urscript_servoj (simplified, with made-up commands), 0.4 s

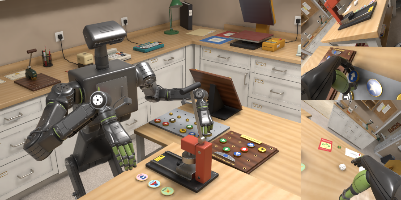R joints 71 43 -45 112 -125 103 -131, 505 -203 1114, 0 0 -100, 100 0 0, 96, tips 15 -12 123, 21 106 124, 4 106 125, -13 107 122, -28 104 102. L joints -41 31 52 113 80 -79 -57, 215 468 839, 0 0 -100, -86 51 0, 32, tips 15 -21 124, 24 -69 125, 7 -68 125, -10 -40 60, -21 -39 54. Torso joints 451. Base. Camera 1467 -764 1822, -75 53 -40, 59 80 -4
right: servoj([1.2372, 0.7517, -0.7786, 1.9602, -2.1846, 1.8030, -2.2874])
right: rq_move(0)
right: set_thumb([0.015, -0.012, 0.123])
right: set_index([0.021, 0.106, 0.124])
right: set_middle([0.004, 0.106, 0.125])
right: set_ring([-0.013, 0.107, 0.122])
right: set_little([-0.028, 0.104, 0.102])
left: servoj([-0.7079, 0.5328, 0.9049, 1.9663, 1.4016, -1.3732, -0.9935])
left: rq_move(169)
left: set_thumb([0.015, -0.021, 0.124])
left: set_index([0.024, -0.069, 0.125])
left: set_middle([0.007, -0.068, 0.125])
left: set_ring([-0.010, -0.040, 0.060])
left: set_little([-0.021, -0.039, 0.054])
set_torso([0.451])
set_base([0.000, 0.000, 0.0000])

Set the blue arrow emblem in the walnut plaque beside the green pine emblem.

right: servoj([1.2373, 0.7508, -0.7793, 1.9590, -2.1853, 1.8026, -2.2877])
left: servoj([-0.6166, 0.7024, 0.8966, 1.9106, 1.4482, -1.4230, -0.8820])
left: rq_move(207)
left: set_thumb([0.016, -0.036, 0.121])
left: set_index([0.023, -0.061, 0.123])
left: set_middle([0.006, -0.061, 0.123])
left: set_ring([-0.010, -0.040, 0.058])
left: set_little([-0.021, -0.040, 0.052])
set_base([0.000, 0.000, 0.0001])
